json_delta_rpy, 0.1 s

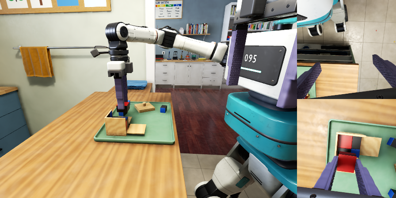R 540 -136 132, -1 1 -100, -21 -98 -1, 41. L 262 172 269, 0 0 -100, 0 100 0, 128. Base. Camera 493 442 350, -9 -94 -33, -100 10 -1

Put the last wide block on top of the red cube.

{"right": {"position": {"x": 10.6, "y": -6.0, "z": -4.1}, "rotation": {"roll": 0.1, "pitch": 0.0, "yaw": 0.3}, "grip": 0.29}}
